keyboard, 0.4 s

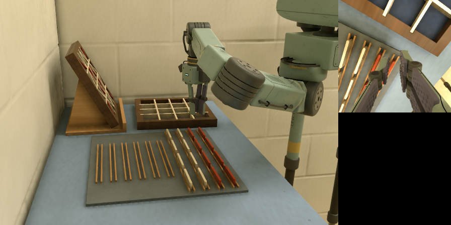R 90 376 1145, 0 100 0, 81 0 59, 18. Base. Camera 1281, 0 32 95, 100 0 0

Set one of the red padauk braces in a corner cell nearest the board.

> d10 f9 s31 e17 x1
